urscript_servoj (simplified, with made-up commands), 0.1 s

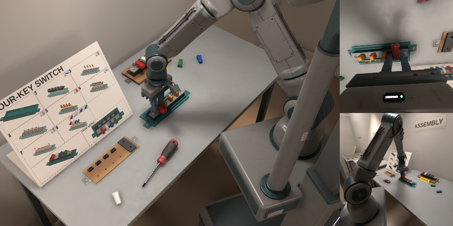R joints -26 38 31 109 -29 41 44, 372 374 58, 0 0 -100, -50 86 0, 23. Torso joints 492. Base. Camera -538 646 1076, 63 -22 -75, -33 -95 1
servoj([-0.4607, 0.6585, 0.5398, 1.8984, -0.5002, 0.7158, 0.7635])
rq_move(202)
set_torso([0.492])
set_base([0.000, 0.000, 0.0000])

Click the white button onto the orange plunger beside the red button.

servoj([-0.4523, 0.6399, 0.5524, 1.8960, -0.4866, 0.7358, 0.7498])
set_base([0.000, 0.000, 0.0001])
